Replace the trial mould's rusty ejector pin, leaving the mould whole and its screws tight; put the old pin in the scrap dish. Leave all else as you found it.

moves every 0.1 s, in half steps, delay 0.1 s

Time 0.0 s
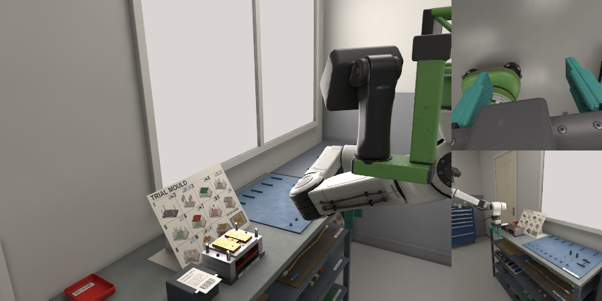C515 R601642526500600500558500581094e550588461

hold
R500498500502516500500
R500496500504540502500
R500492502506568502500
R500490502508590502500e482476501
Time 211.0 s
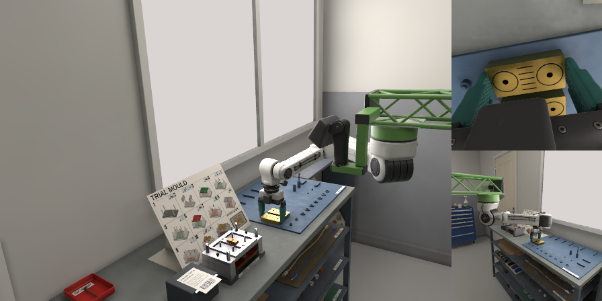C515 R540671598500600500419500559090e620599627

R500434500
R500398500
R497380494e503428497
R481388471e476430490
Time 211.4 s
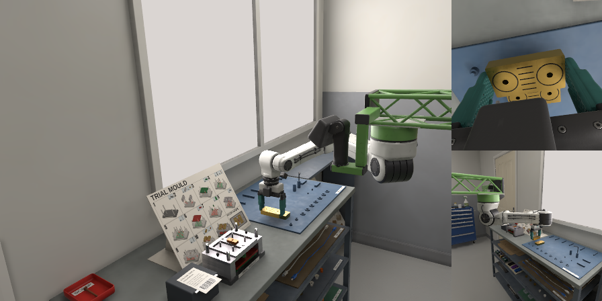C515 R540660598500600500419500559090e621593627

R463414441e446446484
R445452413e421472478
R437478399e403486470
R432492392e395492462
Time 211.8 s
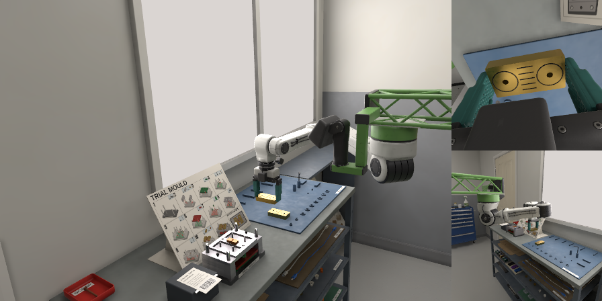C515 R533642587501600500419500559090e611582624

R432494389499500501500e396494455
R434496390e398498447
R434496390e403496442
R434494390e402500432
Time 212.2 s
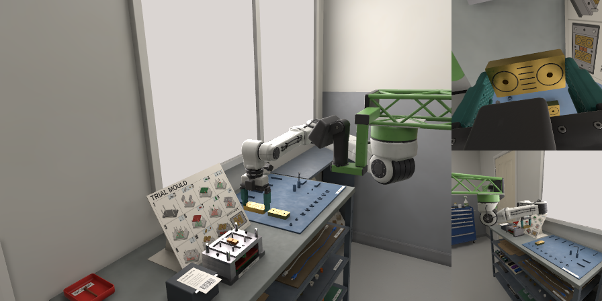C515 R519642564500600500420500559090e589581615

R434494390e406500425
R434496390e411502419
R435496392e417504413
R435498392e423502405
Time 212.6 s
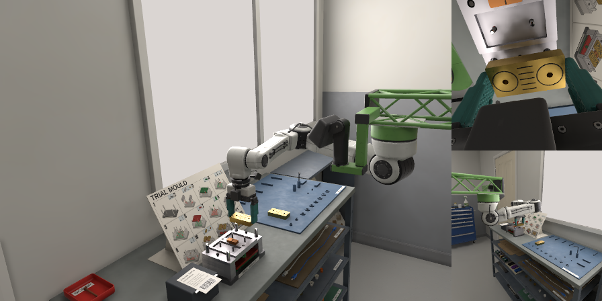C515 R505642541501600500419500559090e569581599

R438504400e432506406
R454514424e451514427
R470522454e471518455
R486516480e486510478
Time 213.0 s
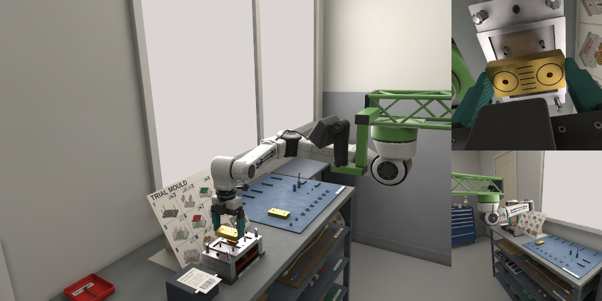C515 R493644521501600500419500559090e555583580

hold
hold
hold
R500496500
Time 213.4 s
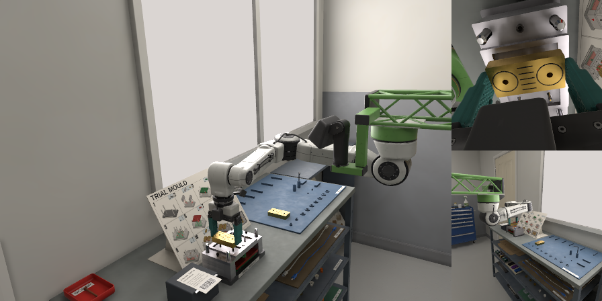C515 R491647518500600500419500559090e553585578

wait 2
R500498500
R501500499501500499500
R501504499
R500504500
R500506500
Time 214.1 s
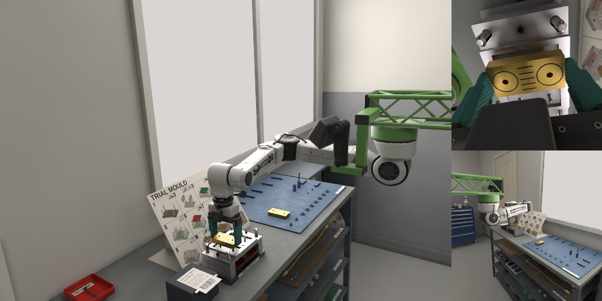C515 R491648518501600500419500559090e553585577

R500506500
R501506499
R500506500
R501506499
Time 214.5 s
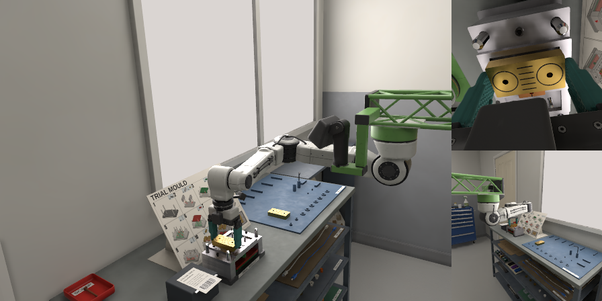C515 R490650518501600501419500559090e552587577

R500504500
hold
hold
R501496499
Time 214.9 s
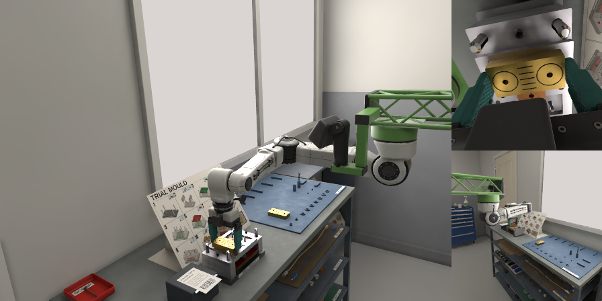C515 R490652518501600500419500559090e552588577

hold
R503498500
hold
hold
R501498501
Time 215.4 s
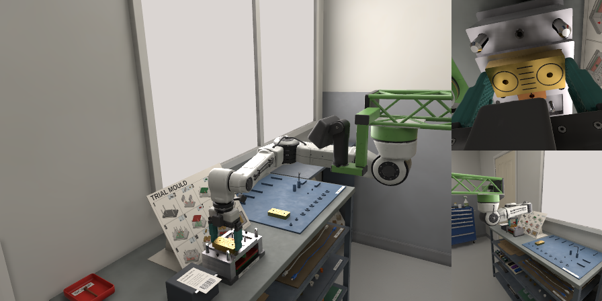C515 R491652518500600500419500559090e552588577

R500498503
R499500501
R500500500
R501504499
R501508499
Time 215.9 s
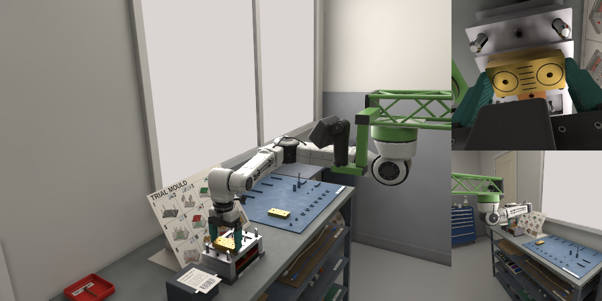C515 R490652518500600500419500559090e552588577

R500496500500500500500
R501496499
hold
hold
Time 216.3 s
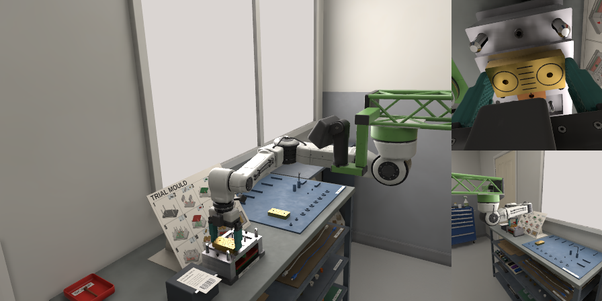C515 R491652518500600500419500559090e553588578

R500496500
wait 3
R500494500
hold
R501496499
hold
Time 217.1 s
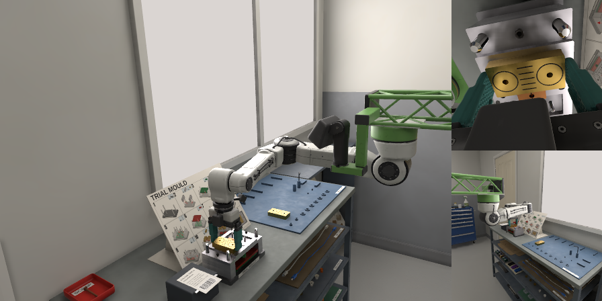C515 R491652518500600500419500559090e552588577

hold
hold
R501496501
hold
R500498503
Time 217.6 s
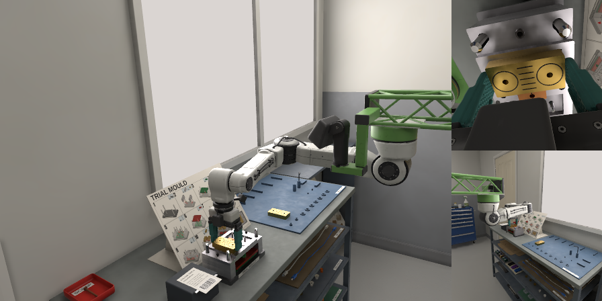C515 R491652518500600500419500559090e552588577

hold
R499498501
R500498500
R499498499501502499500
R500498497
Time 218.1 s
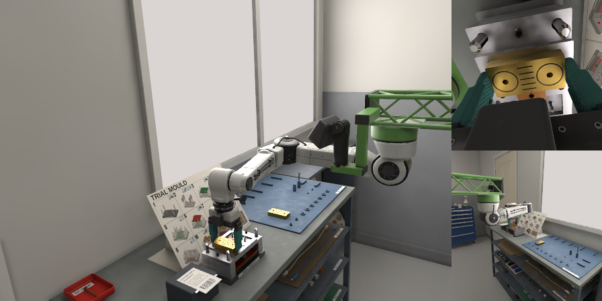C515 R491652518500600500419500559090e553588578

hold
R503500500
hold
R501504501
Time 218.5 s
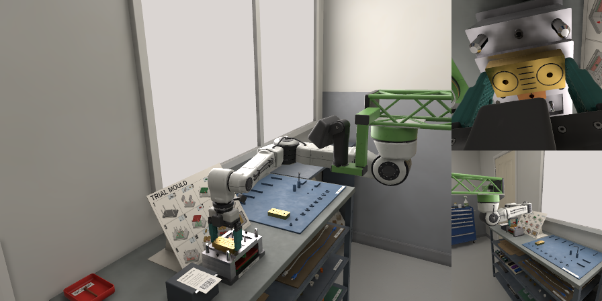C515 R490652518500600500420500560090e552588577

R501508501
R500496500500500500500
R501496501
hold
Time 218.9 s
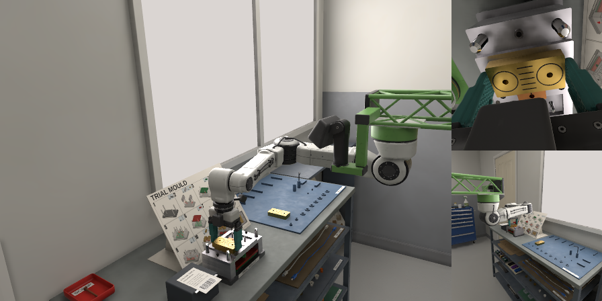C515 R490652518500600500420500560090e553589578

hold
hold
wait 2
R500494500501500499500
hold
